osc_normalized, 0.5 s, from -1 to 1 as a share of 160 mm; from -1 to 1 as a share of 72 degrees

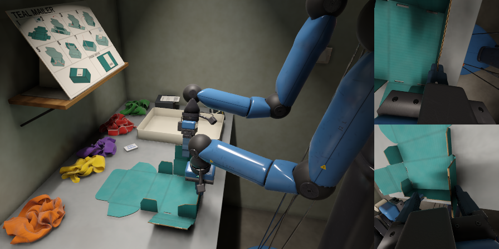R 483 -100 958, 0 37 -93, -1 -93 -37, 80. L 416 21 882, 0 -21 -98, -100 2 -1, 3. Base. Camera 338 737 1548, 15 -86 -48, -98 -18 1

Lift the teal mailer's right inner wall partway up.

[0.140, 0.025, 0.143, -0.071, -0.070, 0.274, -0.64, 0.000, 0.000, 0.000, 0.000, 0.000, 0.000, 1.00, 0.000, 0.000, 0.000]
